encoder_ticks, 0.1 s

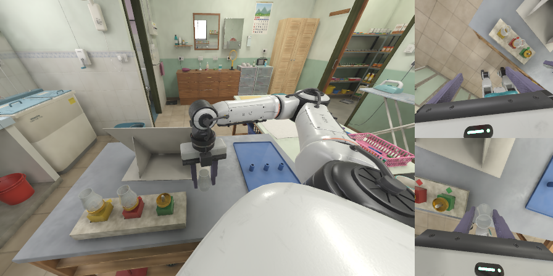R joints 100 77 -97 131 -86 91 93, 328 -309 133, 0 0 -100, -63 -78 0, 52. L joints 141 23 -112 83 -45 97 -126, 426 112 391, 0 0 -100, 0 -100 0, 128. Torso joints 370. Base. Head -52 34. Camera 125 -69 537, 51 -65 -57, -78 -62 0
3184,2927,947,3542,1065,3083,3105,52,3650,2305,776,2992,1539,3157,617,128,370,0,0,2048,1461,2440

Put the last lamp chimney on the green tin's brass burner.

3218,2801,928,3486,1094,3067,3171,46,3650,2306,776,2994,1539,3155,617,128,371,0,0,2048,1462,2440
